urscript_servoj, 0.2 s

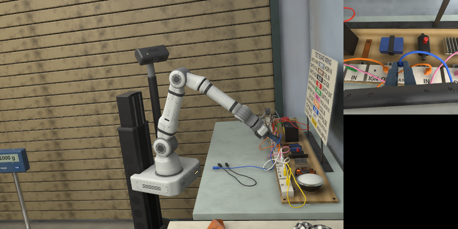R joints -5 15 112 58 19 -72, 658 112 902, 63 32 -71, 46 -89 0, 11. Torso joints 307. Base. Camera 1146 -1566 1534, -53 81 -25, 85 51 -12
servoj([-0.0866, 0.2650, 1.9529, 1.0058, 0.3236, -1.2621])
rq_move(230)
set_torso([0.307])
set_base([0.000, 0.000, 0.0000])

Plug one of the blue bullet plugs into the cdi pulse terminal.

servoj([-0.0813, 0.2482, 1.9836, 1.0402, 0.3207, -1.3013])
rq_move(255)
